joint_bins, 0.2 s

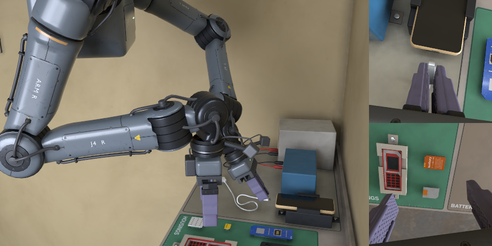R joints -31 -4 -2 135 -18 -104 -162, 247 -204 184, 1 1 -100, -2 -100 -1, 94. L joints 62 26 -125 96 -10 -51 -64, 424 79 56, 52 -15 -84, -29 -96 0, 11. Torso joints 600. Base. Camera 188 -970 623, 2 95 -31, 100 -3 -3

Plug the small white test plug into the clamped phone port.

128 128 128 128 128 128 128 255 128 128 128 127 128 129 128 0 128 128 128 128
